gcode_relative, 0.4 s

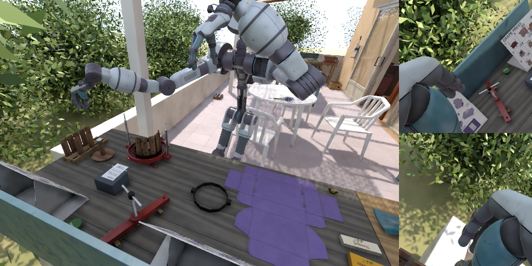R 939 -567 298, 2 -7 -100, 40 -91 7, 22, tips 21 36 153, 30 80 154, 6 79 154. L 693 202 634, 0 0 -100, -100 0 0, 119, tips 21 14 152, 30 -130 154, 6 -130 154. Base. Camera 1272 682 743, -66 -56 -49, -66 75 4

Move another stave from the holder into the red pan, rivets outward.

T1 G91 G1 X9.0 Y-13.9 Z-65.3 A0.0 B0.0 C-0.8 S22.5
